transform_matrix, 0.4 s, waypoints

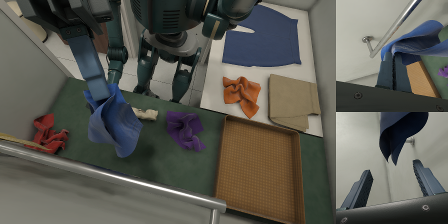R 493 53 1026, 15 69 71, 98 -22 0, 65. L 520 121 1348, 57 55 -61, -45 -42 -79, 2. Base. Camera 577 235 1530, -34 -11 -93, -41 91 5
right matrix: -0.156 0.976 0.154 0.493 -0.691 -0.219 0.689 0.053 0.706 0.001 0.708 1.026; gripper: 0.065
left matrix: 0.687 -0.452 0.569 0.520 -0.727 -0.415 0.547 0.121 -0.011 -0.789 -0.614 1.348; gripper: 0.002
base: 0.000 0.000 0.000

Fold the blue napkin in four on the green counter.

right matrix: -0.158 0.976 0.152 0.494 -0.702 -0.219 0.677 0.048 0.694 0.000 0.720 1.030; gripper: 0.064
left matrix: 0.743 -0.416 0.525 0.521 -0.670 -0.448 0.592 0.118 -0.011 -0.792 -0.611 1.350; gripper: 0.000
